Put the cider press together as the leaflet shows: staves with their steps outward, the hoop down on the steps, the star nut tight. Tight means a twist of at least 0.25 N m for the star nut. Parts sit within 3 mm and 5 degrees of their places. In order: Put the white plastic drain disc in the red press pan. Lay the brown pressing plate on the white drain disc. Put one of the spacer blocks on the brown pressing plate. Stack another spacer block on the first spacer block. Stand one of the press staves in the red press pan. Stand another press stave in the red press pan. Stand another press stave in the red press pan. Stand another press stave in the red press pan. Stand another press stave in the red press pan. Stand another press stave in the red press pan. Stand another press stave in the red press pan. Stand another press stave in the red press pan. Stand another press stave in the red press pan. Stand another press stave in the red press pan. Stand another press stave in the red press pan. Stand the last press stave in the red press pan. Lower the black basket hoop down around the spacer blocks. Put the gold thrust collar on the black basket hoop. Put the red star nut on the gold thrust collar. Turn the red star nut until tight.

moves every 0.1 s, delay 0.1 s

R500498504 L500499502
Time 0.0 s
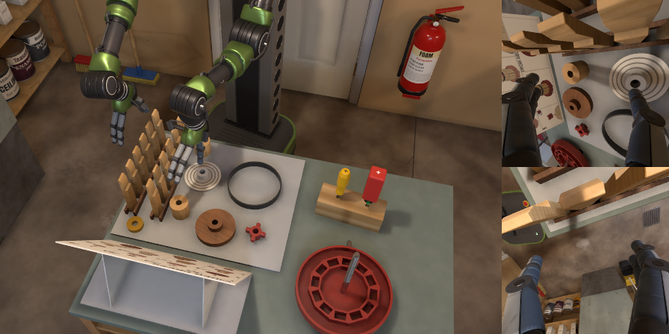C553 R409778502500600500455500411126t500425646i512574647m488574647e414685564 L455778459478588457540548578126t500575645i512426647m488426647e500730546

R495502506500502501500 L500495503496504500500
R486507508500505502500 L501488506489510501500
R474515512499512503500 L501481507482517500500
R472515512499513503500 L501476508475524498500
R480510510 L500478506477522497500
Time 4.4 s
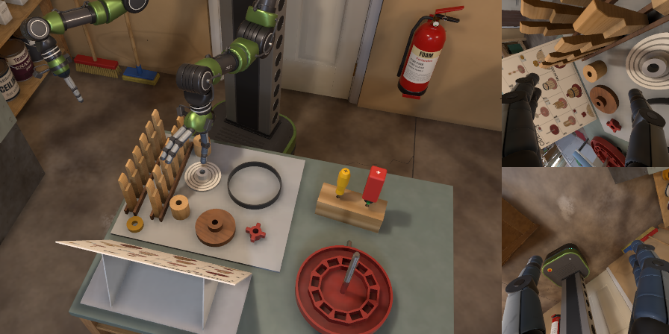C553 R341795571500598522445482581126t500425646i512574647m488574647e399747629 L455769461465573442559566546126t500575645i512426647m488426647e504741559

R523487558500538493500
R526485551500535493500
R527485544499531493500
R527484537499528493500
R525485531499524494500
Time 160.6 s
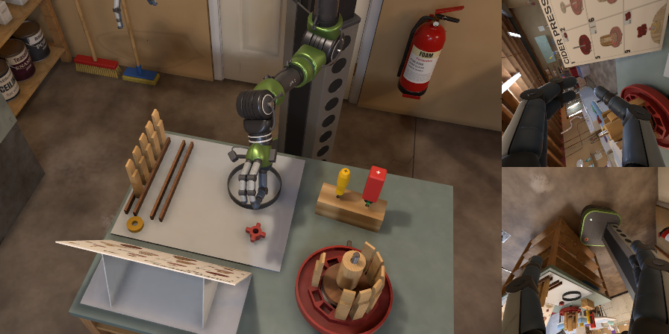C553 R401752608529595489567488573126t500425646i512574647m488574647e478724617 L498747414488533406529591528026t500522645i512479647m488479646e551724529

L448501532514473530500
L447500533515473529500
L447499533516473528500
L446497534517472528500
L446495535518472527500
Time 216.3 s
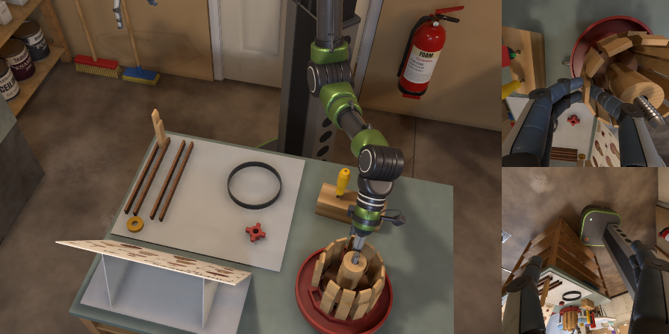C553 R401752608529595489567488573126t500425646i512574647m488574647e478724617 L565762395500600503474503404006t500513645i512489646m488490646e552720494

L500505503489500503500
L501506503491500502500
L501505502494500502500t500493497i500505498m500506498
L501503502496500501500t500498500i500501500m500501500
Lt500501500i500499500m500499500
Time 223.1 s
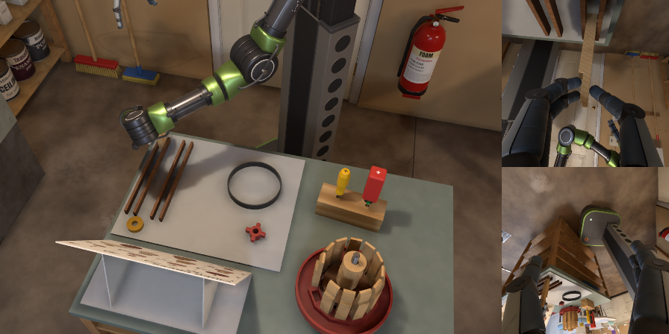C553 R401752608529595489567488573126t500425646i512574647m488574647e478724617 L427773504526567570405505530009t500513645i512487646m488487647e503711499

Lt500501500m500505500
Lt500498499i500501500m500501499
L502493500t500493497i500503498m500504498
L502481500t500488495i500506497m500506497
L502472498499500500500t500488495i500507497m500508497
L503469495497501501500t500490496i500508497
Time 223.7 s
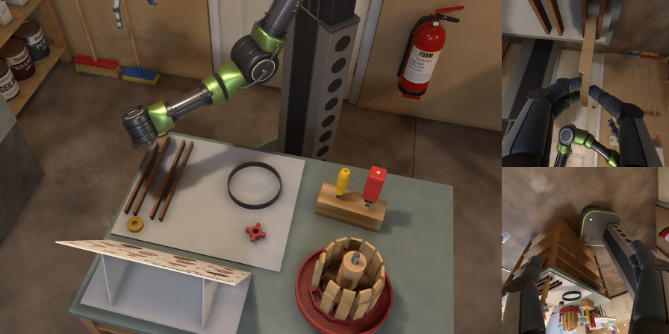C553 R401752608529595489567488573126t500425646i512574647m488574647e478724617 L427769504526567570405505530007t500512645i512488646m488488646e505712500

L508474487494503503500
L514481476491504505500
L522488463486507506500
L531494450480511508500
L538498442475515509500
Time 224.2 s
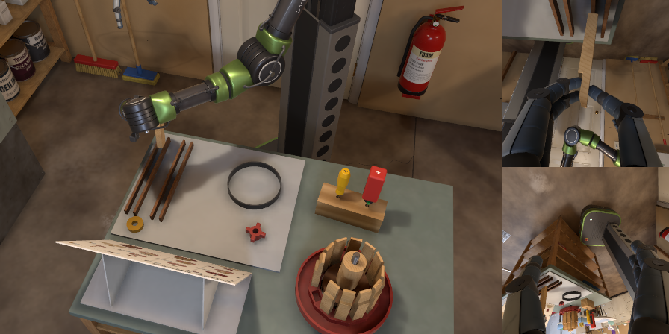C553 R401752608529595489567488573126t500425646i512574647m488574647e478724617 L433761492525579556407503536006t500512644i512488646m488488646e510714500

L542501439471519509500
L544503441470522508500
L545503443469524506500
L546503446469527503500
L546503448469529501500
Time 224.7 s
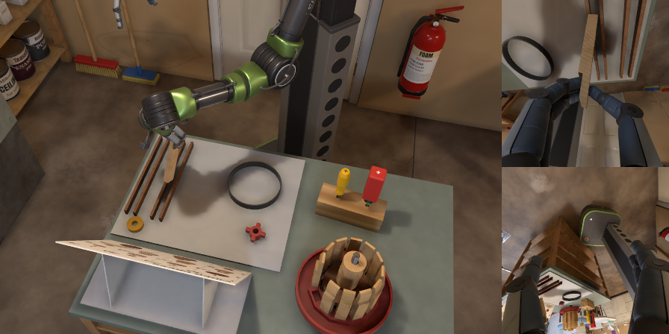C553 R401752608529595489567488573126t500425646i512574647m488574647e478724617 L449762469525596515419512557006t500512644i512488646m488488646e520718502

L547502450470530498500
L547501452472531496500
L548499453473532493500
L548498454475533490500
L548497455477534487500
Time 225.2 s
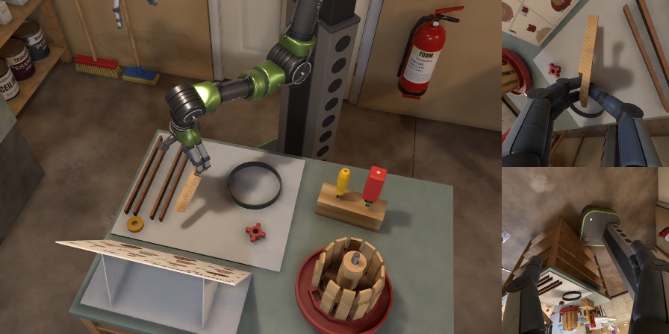C553 R401752608529595489567488573126t500425646i512574647m488574647e478724617 L469763446523591464451542576006t500512644i512488646m488488646e530722509

L547495455479534485500
L547493456481534483500
L547490455483534481500
L547488456485533478500
L547486456488532476500
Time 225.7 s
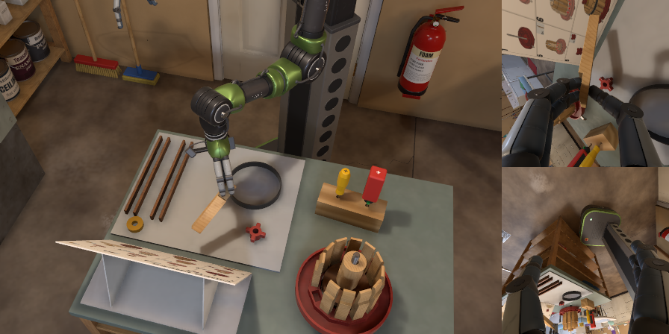C553 R401752608529595489567488573126t500425646i512574647m488574647e478724617 L489760426514571431501569572006t500512644i512488646m488488646e539724514

L546485455490531474500
L546484454493530472500
L547485453496529470500m500509496
L547485452498528469500
L548488449501526468500
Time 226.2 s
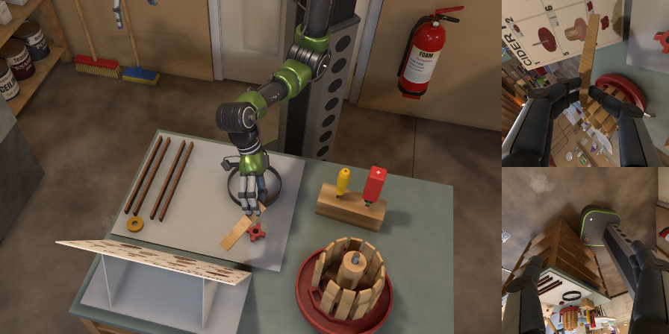C553 R401752608529595489567488573126t500425646i512574647m488574647e478724617 L508753406505559420556565551006t500512644i512488646m488488646e541724513

L549491447503524467500
L549498444506521467500
L548506443508518468500
L543512447509514471500
L537517454508511476500
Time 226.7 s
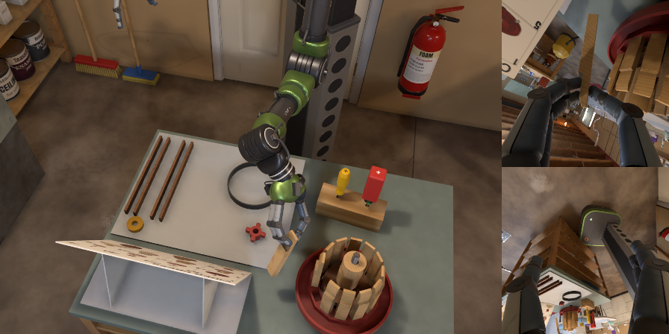C553 R401752608529595489567488573126t500425646i512574647m488574647e478724617 L528752383507563422592527530006t500512644i512488646m488489646e538721500

L529519467506507483500
L522519481504504489500
L514515492502502494500
L507509499
hold
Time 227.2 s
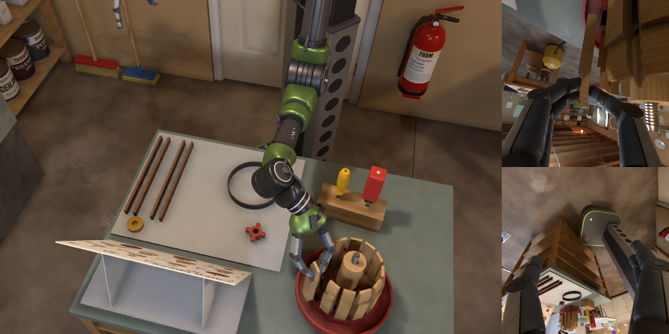C553 R401752608529595489567488573126t500425646i512574647m488574647e478724617 L538760372514567427597505523006t500512644i512488646m488489646e537719492

L501500501
hold
hold
L502500501
L504500501500501500500
L506499502
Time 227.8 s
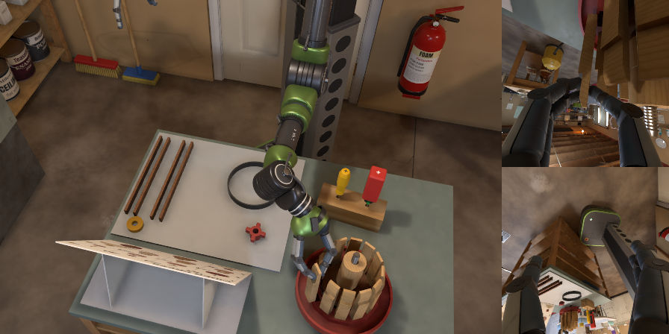C553 R401752608529595489567488573126t500425646i512574647m488574647e478724617 L539761372514566426597505523006t500512644i512488646m488489646e538719492

L508499503500502501500
L508499503
L508500503
L508499502500501500500
L508499502500501500500
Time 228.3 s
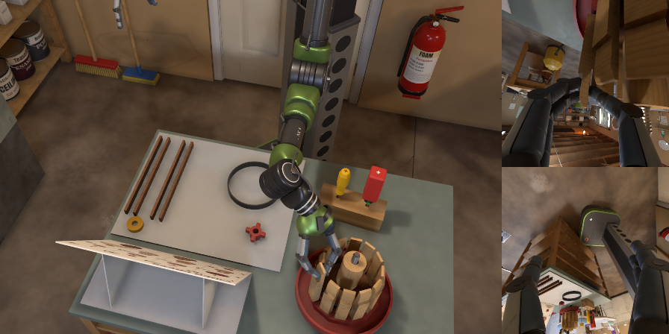C553 R401752608529595489567488573126t500425646i512574647m488574647e478724617 L542761373512567426598506521006t500512644i512488646m488489646e539720494

L508499503500501501500
L507500503500501501500
L505502502
L503505501
L501506501
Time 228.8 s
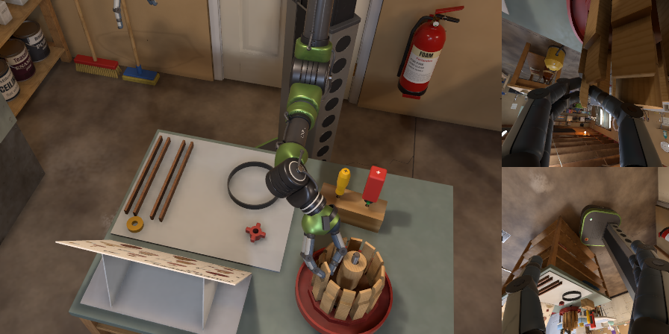C553 R401752608529595489567488573126t500425646i512574647m488574647e478724617 L544761373510567426598507519006t500512644i512488646m488489646e540720495

L501506501
L500506501
L500506501
L501506501
L501506501
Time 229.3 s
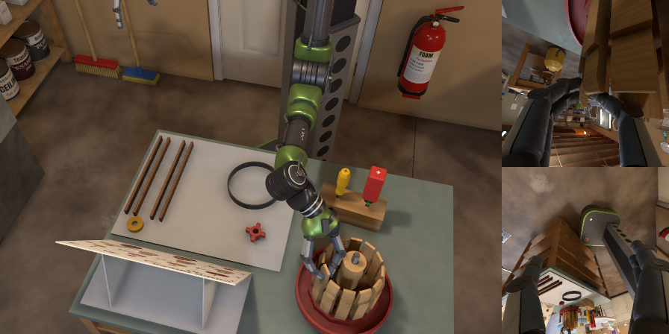C553 R401752608529595489567488573126t500425646i512574647m488574647e478724617 L544764373510567426598506519006t500512644i512488646m488489646e540720495

L501506501
L501506501
L501506501
L501505501t500495498i500505498m500505498
L500503501t500499500i500501500m500501500
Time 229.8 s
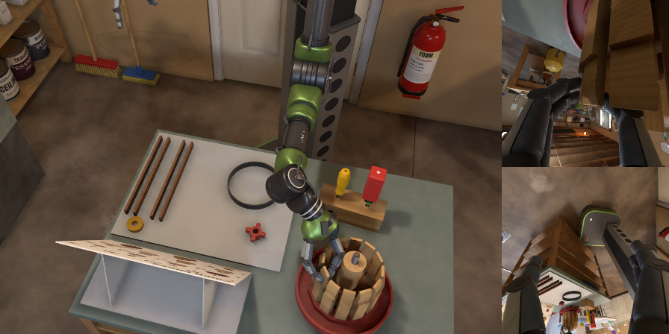C553 R401752608529595489567488573126t500425646i512574647m488574647e478724617 L544767373510567426598506519006t500512644i512488646m488489646e540720495

Lt500501500i500499500m500499500
Lt500502500i500497500m500497500
Lt500503500i500496500m500496500
Lt500504500i500496500
L500499500i500498500
